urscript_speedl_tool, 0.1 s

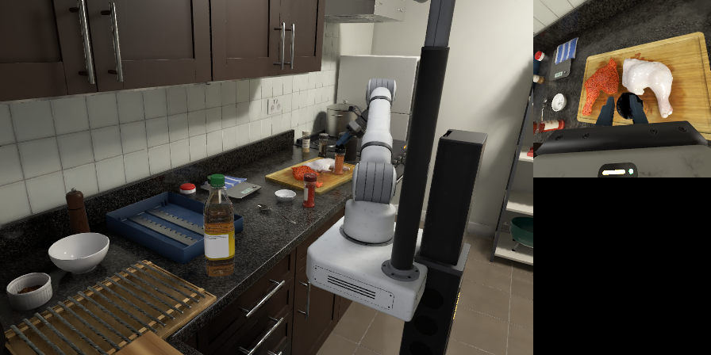R 351 419 1686, -65 76 10, 51 33 79, 27. Base. Camera 1498, 1 33 94, 100 -2 0

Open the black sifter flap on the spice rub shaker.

speedl(in_tool([0.010, 0.012, -0.014, 0.45, -0.05, 0.38]), a=5)
rq_move(199)
set_base([0.000, 0.000, 0.00])
